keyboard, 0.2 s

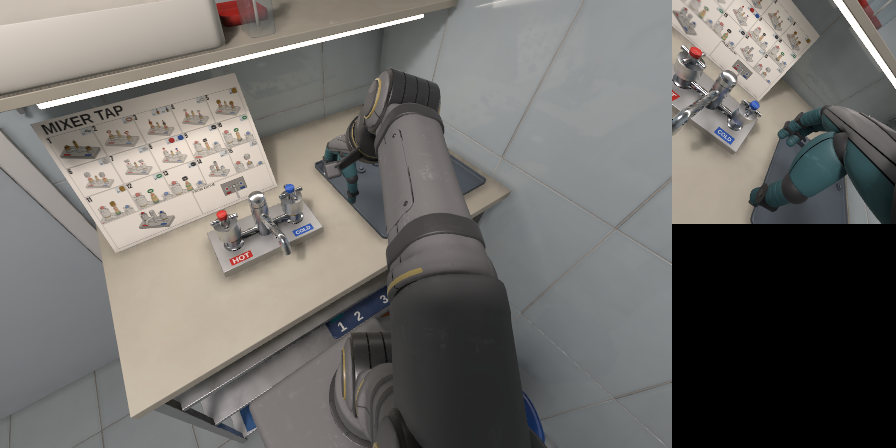R 10 351 387, 0 100 0, -43 0 90, 60, tips 13 3 105, 20 76 106, 5 76 105. Base. Head -34 50. Camera 592, 0 76 64, 100 0 0

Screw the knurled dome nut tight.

> r1
